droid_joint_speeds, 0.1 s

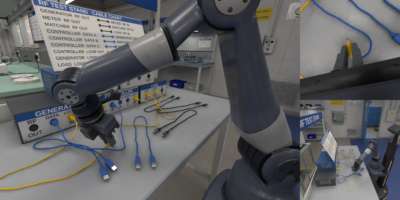R joints -39 34 80 -23 79 122, 449 210 35, 10 -41 -91, -97 -25 1, 12. Torso joints 376. Base. Camera 87 426 319, 63 -71 -33, -74 -67 2

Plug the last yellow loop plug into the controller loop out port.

[0.00, 0.00, 0.00, 0.00, 0.00, 0.00, 1.00, 0.000, 0.000, 0.000, 0.00]
